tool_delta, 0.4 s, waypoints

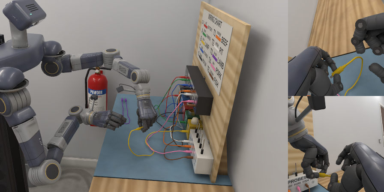R -40 592 1004, 93 37 -2, 26 -68 -68, 11, tips 18 29 107, 18 66 108, 6 44 74, -10 40 66, -21 39 60. L 34 626 1013, -2 100 3, -35 -3 94, 0, tips 19 -36 106, 19 -56 107, 7 -45 63, -10 -43 56, -22 -42 51. Base. Camera 786, 3 41 91, 100 -7 0

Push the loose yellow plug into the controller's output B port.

R500500499500500500499t500500500i500500500m500500501r500500500l500500500 L501500500t503486493i503515490m500500500r500500500l500500500 B501612499
